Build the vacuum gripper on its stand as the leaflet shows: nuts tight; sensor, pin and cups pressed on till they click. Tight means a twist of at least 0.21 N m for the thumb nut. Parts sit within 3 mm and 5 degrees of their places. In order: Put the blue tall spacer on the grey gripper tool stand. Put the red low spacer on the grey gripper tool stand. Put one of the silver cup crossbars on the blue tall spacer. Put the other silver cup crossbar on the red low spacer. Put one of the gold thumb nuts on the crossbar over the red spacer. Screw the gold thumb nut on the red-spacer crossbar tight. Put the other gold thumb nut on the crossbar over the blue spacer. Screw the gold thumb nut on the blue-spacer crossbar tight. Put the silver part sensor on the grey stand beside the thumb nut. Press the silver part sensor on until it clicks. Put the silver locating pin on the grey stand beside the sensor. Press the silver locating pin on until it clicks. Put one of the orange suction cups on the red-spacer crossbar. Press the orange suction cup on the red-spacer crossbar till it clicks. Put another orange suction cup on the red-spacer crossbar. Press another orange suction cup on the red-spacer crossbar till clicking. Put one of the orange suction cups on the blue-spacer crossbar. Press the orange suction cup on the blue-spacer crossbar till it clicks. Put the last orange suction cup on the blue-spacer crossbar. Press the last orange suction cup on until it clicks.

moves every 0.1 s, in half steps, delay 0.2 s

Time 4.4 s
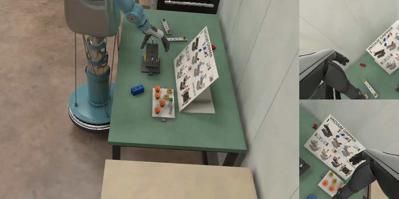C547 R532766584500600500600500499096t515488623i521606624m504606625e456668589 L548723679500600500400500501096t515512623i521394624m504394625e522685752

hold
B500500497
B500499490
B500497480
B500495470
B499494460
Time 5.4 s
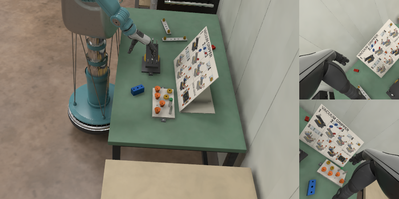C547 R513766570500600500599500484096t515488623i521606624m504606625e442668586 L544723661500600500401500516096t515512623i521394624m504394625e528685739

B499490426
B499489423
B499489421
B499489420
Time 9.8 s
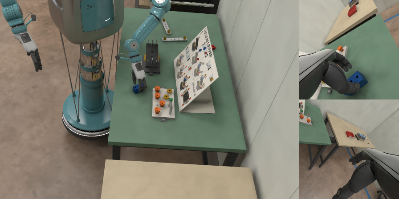C547 R394766548500600500558500418096t515488623i521606624m504606625e354668612 L515829580500600500447500585046t515484624i521423626m504422625e540744652

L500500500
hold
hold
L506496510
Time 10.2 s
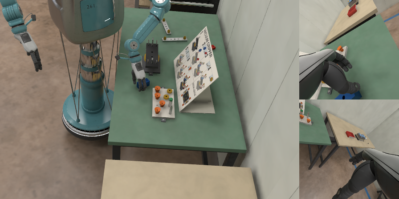C547 R394766548500600500558500418096t515488623i521606624m504606625e354668612 L515829580500600500447500585046t515484624i521423626m504422625e540744652

L514490524500498500500
L524488541500494500500
L531488553500494500500
L529498546500494500500
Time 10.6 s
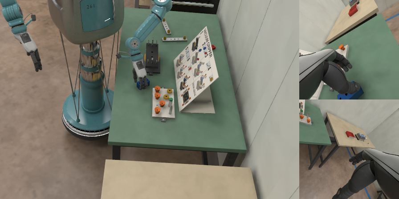C547 R394766548500600500558500418096t515488623i521606624m504606625e354668612 L517827583500600500447500585046t515484624i521423626m504422625e543743654

L518514527
L507518512
L502510503
hold
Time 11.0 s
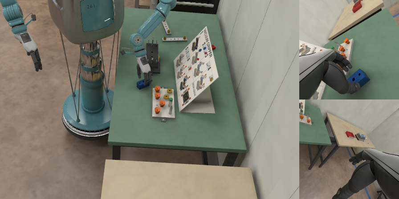C547 R394766548500600500558500418096t515488623i521606624m504606625e354668612 L522828592500600500444500583046t515484624i521423626m504422625e549742660

hold
L499502503
L501506506500498500500
L504510507
L503514505
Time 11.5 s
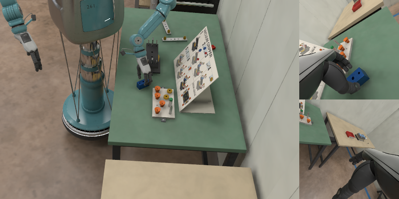C547 R394766548500600500558500418096t515488623i521606624m504606625e354668612 L522829592500600500444500583046t515484624i521423626m504422625e549743660

L502518503
L501522502
L500520500
L499516498
